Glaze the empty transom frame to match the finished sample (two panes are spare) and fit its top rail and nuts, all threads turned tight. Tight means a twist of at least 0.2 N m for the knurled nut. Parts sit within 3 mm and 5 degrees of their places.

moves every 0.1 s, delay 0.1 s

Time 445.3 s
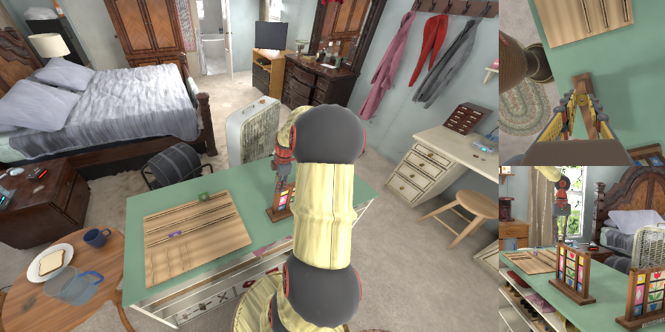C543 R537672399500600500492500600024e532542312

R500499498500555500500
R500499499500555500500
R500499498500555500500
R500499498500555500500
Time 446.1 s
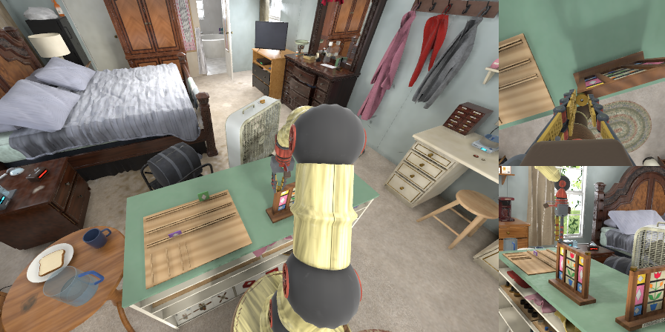C543 R538672398501600501600499503024e532542311

R500499498500555501500
R500499499500555500500
R500499499500555500500
R500499498500555501500
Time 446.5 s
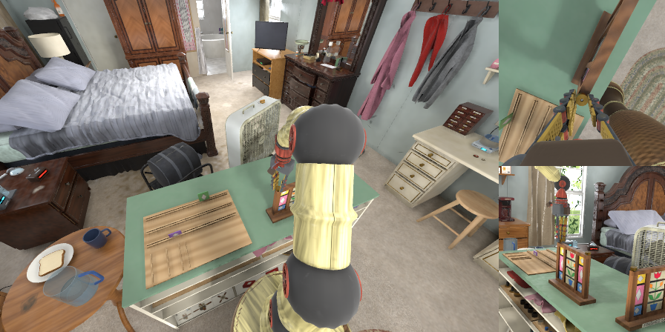C543 R537672398501600501572500430024e532542312

R500499498500555501500
R500499498500555500500
R500499498500555500500
R500499498500555500500
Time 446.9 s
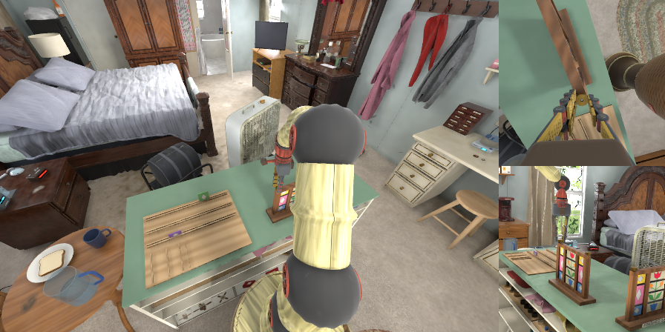C543 R537672398501600501499501400024e532542312

R500499498500555500500
R500499499500555500500
R500499499500555500500
R500499499500555500500
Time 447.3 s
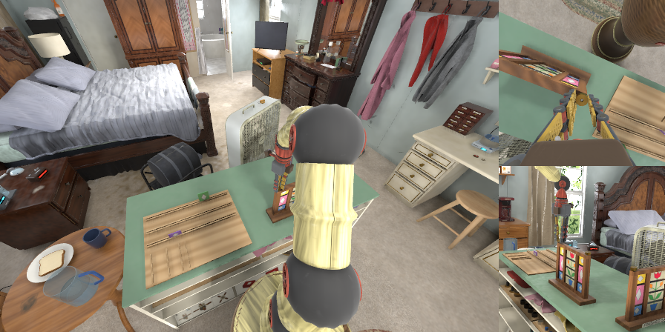C543 R538672398501600501427501432024e532542312

R500499499500543500500
R500499499500522500500
hold
hold
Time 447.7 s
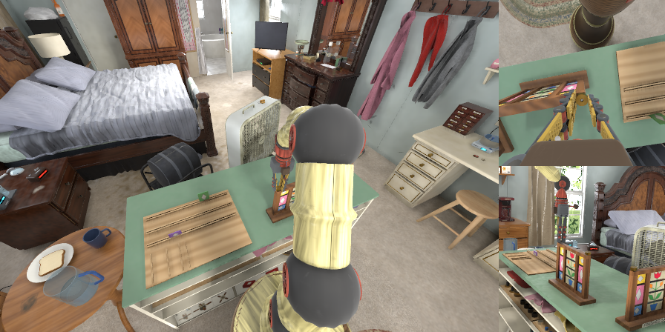C543 R538672399501600501403501475024e532542312

R500499499500500500510
hold
hold
hold
R500498498
